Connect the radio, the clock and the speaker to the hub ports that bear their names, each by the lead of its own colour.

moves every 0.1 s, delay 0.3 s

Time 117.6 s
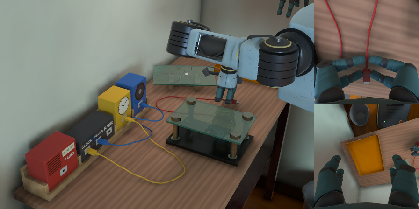C532 R626626634500600500430500429112t519434631i519566631m481566631r481434631e692599610 L560694575498600501533500594007t519513606i519489606m481486608r481514608e518609519

L497493500
L493486502500499500500
L486479506500492500500
L479476509500482500500
L477480510500470500500
L479486509500460500500
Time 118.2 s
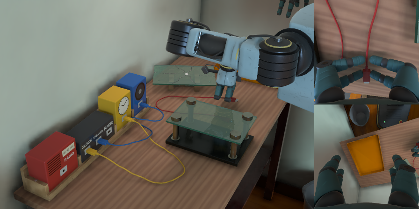C532 R626626634500600500430500429112t519434631i519566631m481566631r481434631e692599610 L559691576498600500533500595007t519513606i519490606m481486608r481514608e518608518

L481492508500454500500
L483495507500452500500
L482497507500452501500
L483498507500452501500
L483498508500452500500
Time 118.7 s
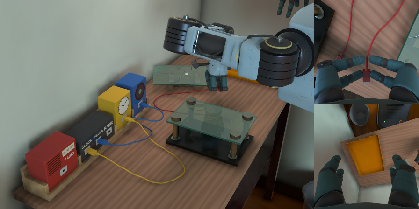C532 R625626634500600500430500429112t519434631i519566631m481566631r481434631e692599610 L550685580498600499483500599007t519513606i519490606m481486608r481514608e516605516

L483499507500452500500e502498502
L482499507500452500500e502499502
L482499507500452501500
L482500507501452500500
L482500507501452500500
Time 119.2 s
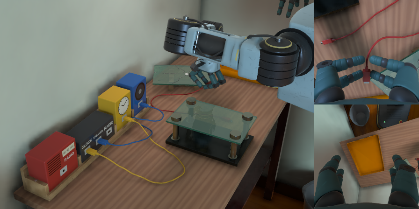C532 R625626634500600500430500429112t519434631i519566631m481566631r481434631e692599610 L543684584499600498423501564007t519513606i519490606m481486608r481514608e516606516

L481501506501451500500
L481500505500451500500
L481500504500452500500
L481500504500452500500
L481500503500452501500
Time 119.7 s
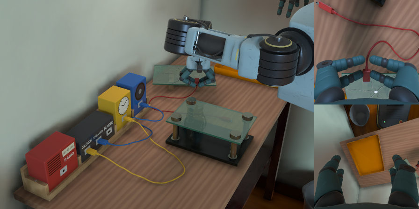C532 R625626634500600500430500429112t519434631i519566631m481566631r481434631e692599609 L535684587501600498400501497007t519513606i519490606m481486608r481514608e517606517

L480500501500452501500
L476500497500454500500
L470501492501459500500
L465502481501472500500
L462502471
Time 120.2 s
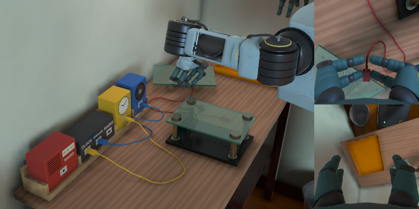C532 R625626634500600500430500429112t519434631i519566631m481566631r481434631e692599609 L528685589501600498421500438007t519513606i519490606m481486608r481514608e517607517

L463501461
L466500455
L469500452
Re499500501 L471500451499500500500e481492459
L471499451
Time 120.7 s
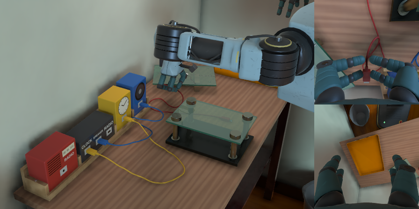C532 R625626634500600500430500429112t519434631i519566631m481566631r481434631e692599609 L512685579502600500451501413007t519513606i519490606m481486608r481514608e510607507

L472499451
L472499451
L472500450
L472500450
L472500450
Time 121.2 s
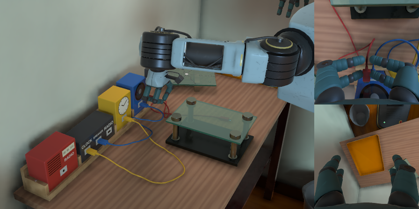C532 R625626634500600500430500429112t519434631i519566631m481566631r481434631e692599609 L500685558502600500451501413007t519513606i519490606m481486608r481514608e501603488

L472500451
L472500451
L472500451
L473501451
L474505453
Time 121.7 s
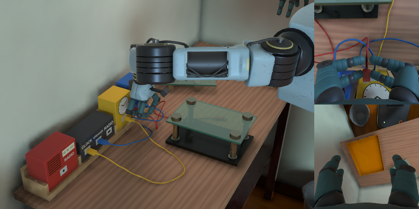C532 R625626634500600500430500429112t519434631i519566631m481566631r481434631e692599609 L488685538502600500451501413007t519513606i519490606m481486608r481514608e499603469

L477509458
L483514470
L490517483e501501495
L496514492
hold
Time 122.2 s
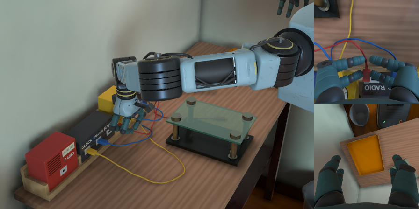C532 R625626634500600500430500429112t519434631i519566631m481566631r481434631e692599609 L477687518502600500450501413007t519513606i519490606m481486608r481514608e501604453

hold
hold
hold
hold
L501499500
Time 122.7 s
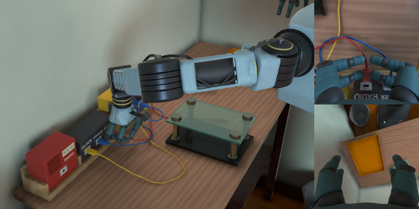C532 R625626634500600500430500429112t519434631i519566631m481566631r481434631e692599610 L475692515502600499450500413007t519513606i519490606m481486608r481514608e502604451

L502499501
hold
L501500500
hold
hold
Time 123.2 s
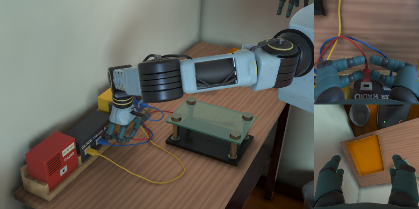C532 R625626634500600500430500429112t519434631i519566631m481566631r481434631e692599610 L475692515502600499451500413007t519513606i519490606m481486608r481514608e502604451

hold
L498499500501500501500
L496500501501500503500
L495500501
L496500502
L496499502
L496499502
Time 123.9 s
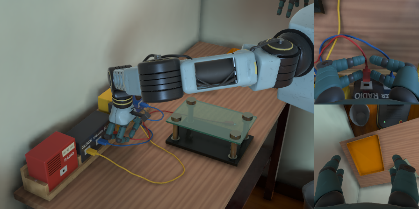C532 R625626634500600500430500429112t519434631i519566631m481566631r481434631e692599610 L474692516500600500451500413007t519513606i519490606m481486608r481514608e502604452

L497499501
hold
hold
hold
L498500501t500498499i500503498m500509495r500491495
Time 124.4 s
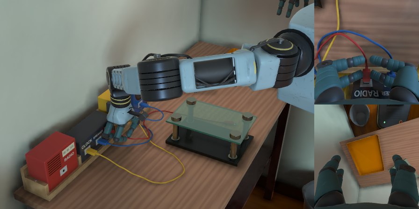C532 R625626634500600500430500429112t519434631i519566631m481566631r481434631e692599610 L473692516499600500451499413007t519513606i519490606m481486608r481514608e501604453

L496500502t500496497i500506496m500511492r500489492
L495500503r500489492
L494500503i500503498m500511492
L493500504t500497499i500503500m500513493r500487493
L492500504i500501501m500512493r500488493
Lt500498500m500512494r500488494
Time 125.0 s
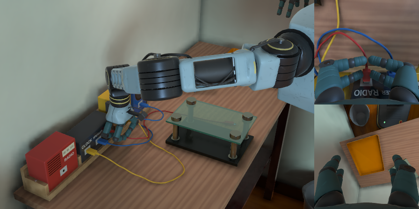C532 R625626634500600500430500429112t519434631i519566631m481566631r481434631e692599610 L472692517499600500451499413000t519510605i519494603m481486608r481514608e501604454

Lt500504504i500493506m500502501r500498501
hold
Li500493505
Li500494504r500496499
Li500495504m500504499
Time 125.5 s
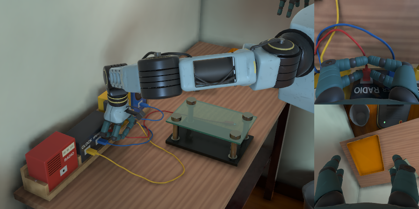C532 R626626634500600500430500429112t519434631i519566631m481566631r481434631e692599610 L470692518499600500451499413000t519508605i519495603m481486609r481514609e501605455

Lm500505498r500495498
Li500496503
Lm500506497r500495497
Li500500499m500506497r500494497
Li500502499
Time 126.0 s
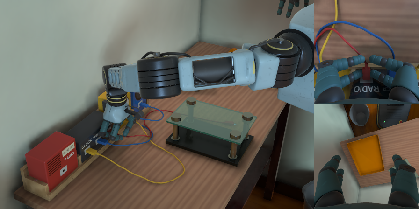C532 R625626634500600500430500429112t519434631i519566631m481566631r481434631e692599610 L470692518499600500450499413007t519512609i519489608m481485611r481514611e501605456

L498500500m500507496r500494496
Lr500493496
L497500501
Lm500508495r500493495
Lr500492495
hold
Lm500509494
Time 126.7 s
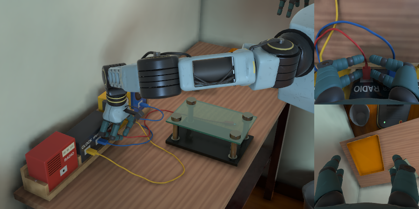C532 R626626634500600500430500429112t519434631i519566631m481566631r481434631e692599610 L469692519499600500451499413008t519512609i519488610m481486611r481514611e501605456

Lr500491494
hold
Lm500510494
L497500501
L496500501r500490493
Lm500510493
hold
Lm500511493r500489493
Lr500489492
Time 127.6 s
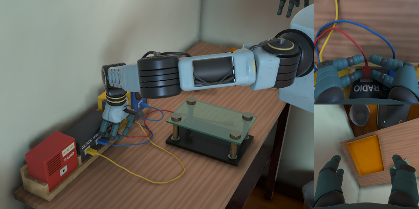C532 R626626634500600500430500429112t519434631i519566631m481566631r481434631e692599610 L469692519499600500451499413008t519512609i519488610m481486610r481514610e500605456

Lm500511492
hold
L498500500m500512492r500488492
L499500500t500508500i500492499m500503493r500497493
Lm500502493r500498493
Lm500501493r500499493
Li500496500m500500495r500500495
Lm500499497r500500497
Lm500499499r500501499
L503496498m500498501r500502500
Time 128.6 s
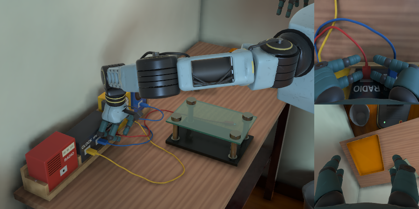C532 R625626634500600500430500429112t519434631i519566631m481566631r481434631e692599610 L469692519499600500451499413022t519519609i519481609m481485606r481515606e500605457

L505489497m500497503r500502502
L509476495500501500500m500496504r500503503
L516461494500504500500m500496504r500503504
L523450494500511500500t500508504i500492504m500490507r500511507
L528446495500521500500t500520515i500479518m500477520r500523520
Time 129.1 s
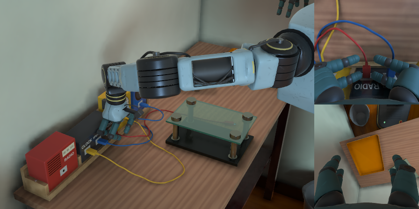C532 R625626634500600500430500429112t519434631i519566631m481566631r481434631e692599610 L469690519499600500451499413024t519520609i519479609m481483605r481517605e501604456

L533448498500530499500t500530521i500466521m500466522r500535522
L538455503500538499500t500528517i500472517r500529518
L543464510500542499500t500517508r500518508e502490497
L547475517499544499500t500510502i500490502m500490502r500510502e498488507
L549484523499545499500
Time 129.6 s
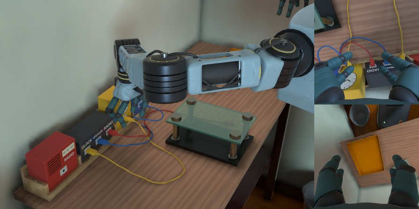C532 R625626634500600500430500429112t519434631i519566631m481566631r481434631e692599610 L480670517499600501430499428071t518544627i519456627m481457627r481543627e504600446

L551492527499545499500i500497500
L551497529500545499500
L551499529500545499500
L550500529501545499500
L550499529501545499500
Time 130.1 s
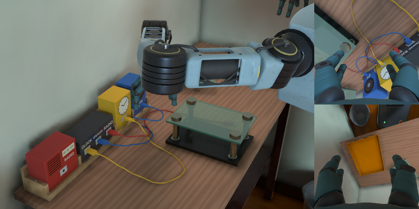C532 R625626634500600500430500429112t519434631i519566631m481566631r481434631e692599610 L499661526499600500401499484100t518558631i519442631m481442631r481558631e503596448

L550500529501544499500
L550499529500544499500e499491548
L551500529500544499500
L550500529501544500500
L550500529501544499500
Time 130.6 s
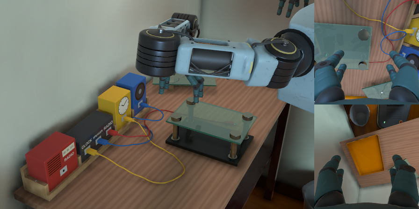C532 R625626634500600500430500429112t519434631i519566631m481566631r481434631e692599610 L520661539500600500413500549100t518559631i519442631m481442631r481558631e500594464

L550500529501544499500
L550501529500544499500
L550503529501545499500
L548510527501544499500
L544521525501542499500
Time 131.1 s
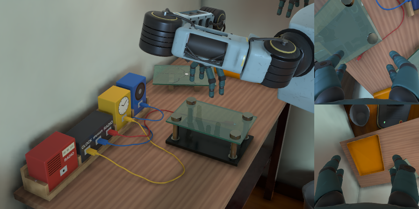C532 R625626634500600500430500429112t519434631i519566631m481566631r481434631e692599610 L541661552500600499460501592100t518559631i519442631m481442631r481558631e501591486

L536535520501536500500
L524547514501528500500e516522529
L513550507501518500500e512523520
L505544503501509500500e506521511
L501530500e503515505
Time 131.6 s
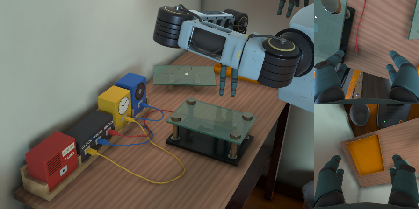C532 R626626635500600500430500429112t519434631i519566631m481566631r481434631e692599610 L560669563500600499520501598100t518559631i519442631m481442631r481558631e509595507

L499517499e501508502
hold
hold
hold
L500499498
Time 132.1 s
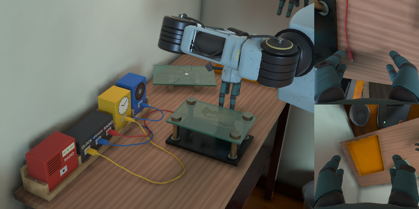C532 R625626634500600500430500429112t519434631i519566631m481566631r481434631e692599610 L562684565500600499532501595100t518559631i519442631m481442631r481558631e513603512

hold
L500501497
L501505495
L502511493500500499500
L502517491
L502522491
L501523492
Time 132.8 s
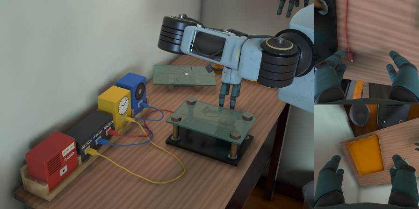C532 R626626634500600500430500429112t519434631i519566631m481566631r481434631e692599610 L562685564500600499531501595100t518559631i519442631m481442631r481558631e513603512

L501522495
L500517497
L500513499
L502506503501501500500
L504502508501503500500
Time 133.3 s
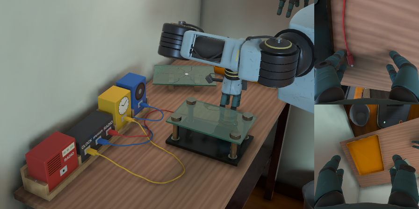C532 R625626634500600500430500429112t519434631i519566631m481566631r481434631e692599610 L563694562501600499531500595100t518559631i519442631m481442631r481558631e513608512

L507500513501505500500
L508499517500507500500
L510499520500508500500
L510499522500509500500
L511500522501509500500
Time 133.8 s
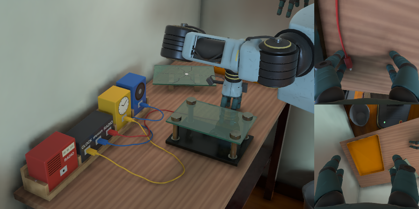C532 R625626634500600500430500429112t519434631i519566631m481566631r481434631e692599610 L564696565501600500535500594100t518559631i519442631m481442631r481558631e514610514

L510499521501508500500
L509499518501507500500
L507497513501505500500
L504493506
L500487500501500500500t500489500i500511500m500511500r500489500
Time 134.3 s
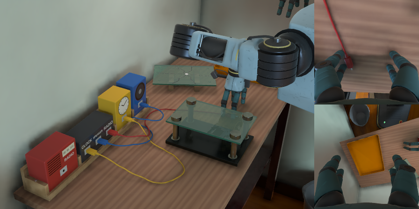C532 R626626635500600500430500429112t519434631i519566631m481566631r481434631e692599610 L569696574501600499546500589100t518559631i519442631m481442631r481558631e521612520

L496483495500497500500t500488500i500513500m500512500r500488500
L491484491500493500500t500488500i500512500m500512500r500488500
L485489489500488500500t500489492i500512491m500512492r500488491
L481494486500484500500t500486486i500514486m500513487r500487486
L479498485500482500500t500484483i500516483m500517483r500484483
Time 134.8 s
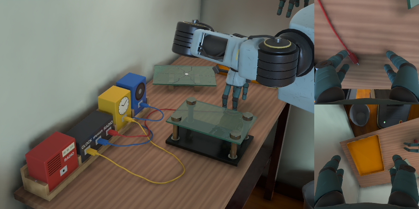C532 R626626634500600500430500429112t519434631i519566631m481566631r481434631e692599610 L569692576501600499547500588081t518549631i519451631m481451631r481549631e522611522

L480499486500482501500t500487486i500513486m500513485r500487486
L483499488500485501500t500491491i500509490m500510489r500490490
L487499491500489501500t500492495i500508494m500508493r500491494
L493499494500494500500t500499500i500502499m500502499r500498499
L497500497t500495497i500509496m500509496r500491496
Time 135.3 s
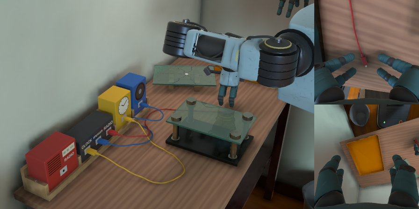C532 R625626634500600500430500429112t519434631i519566631m481566631r481434631e692599610 L561690571501600500526500597040t519528613i519471614m481471614r481529614e516608516

Lt500498499i500502499m500502499r500499499
hold
Li500500499m500501500r500499500
Li500501500m500501500r500499500
Li500501500m500501500
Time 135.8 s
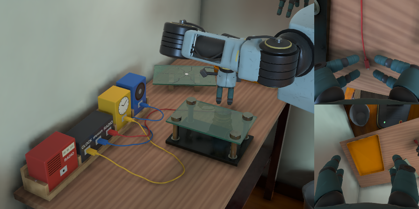C532 R626626635500600500430500429112t519434631i519566631m481566631r481434631e692599610 L559690569500600500518500598027t519522609i519478609m481478609r481522609e514608513

hold
hold
L499499498
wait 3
L501505498500497500500
L501511498500493501500t500498499i500503498m500503498r500497498
L502519497500488502500t500499500i500501500m500501500r500499500
L501524497500485502500t500498499i500503499m500503499r500497499
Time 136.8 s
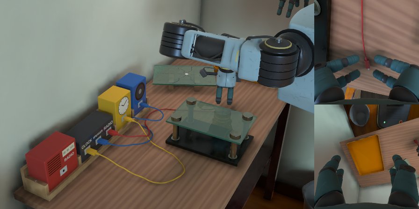C532 R625626634500600500430500429112t519434631i519566631m481566631r481434631e692599610 L558690569500600500519500598026t519522609i519479609m481479609r481521609e513607513

L501525496500488502500t500500501i500500501m500500501r500500501e506510505
L501522497501493501500
L500516498
L501512498i500499500
hold
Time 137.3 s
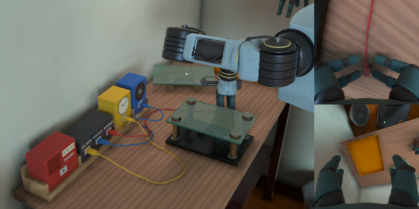C532 R625626634500600500430500429112t519434631i519566631m481566631r481434631e692599610 L559698569499600499503501600022t519520609i519481609m481481608r481519609e515611515

L500503499500500500500
Lm500499500r500501500
Lt500495499i500505500m500505500r500495500
Lt500495500
Lt500495500
